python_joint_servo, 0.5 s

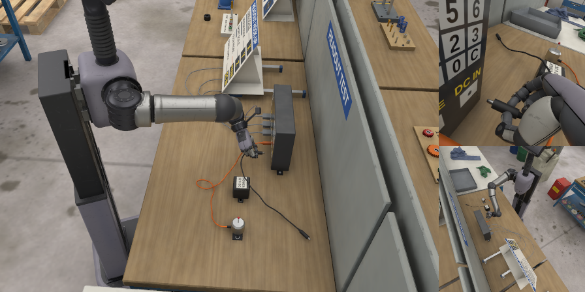R joints 85 12 51 79 69 93 22, 517 -127 51, 50 -22 -84, -41 -91 0, 3, tips 14 27 90, 15 47 92, 6 38 52, -8 36 47. Torso joints 845. Base. Camera 49 -1067 1135, 22 67 -71, 95 -32 0
arm.servo_j([1.490, 0.201, 0.895, 1.377, 1.197, 1.618, 0.377])
arm.gripper.move(0.003)
arm.move_thumb(0.014, 0.027, 0.090)
arm.move_index(0.015, 0.047, 0.092)
arm.move_middle(0.006, 0.038, 0.052)
arm.move_ring(-0.008, 0.036, 0.047)
torso.move(0.845)
base.move(0.000, 0.000, 0.000)

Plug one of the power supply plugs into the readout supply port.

arm.servo_j([1.474, 0.187, 0.886, 1.298, 1.186, 1.584, 0.322])
arm.gripper.move(0.000)
arm.move_thumb(0.015, 0.033, 0.088)
arm.move_index(0.016, 0.041, 0.088)
